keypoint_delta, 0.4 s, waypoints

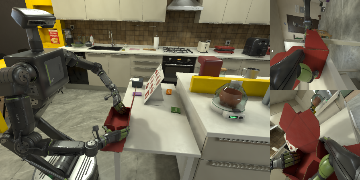R -108 606 726, -1 16 99, 100 2 1, 96, tips 15 -33 109, 21 128 108, 4 126 112, -13 125 109, -29 119 90. L -78 628 921, 65 70 -29, 21 20 96, 5, tips 12 -38 123, 21 -58 124, 4 -58 125, -13 -60 122, -28 -63 110. Base. Camera 1394, 1 43 90, 100 -2 0

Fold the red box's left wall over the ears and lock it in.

R500503507506497503506501497t500498498i500502499m500503498r500503497l500502498 L500498500504492495506495505t503493498i500502499m500502499r500501500l500501500 B500500500
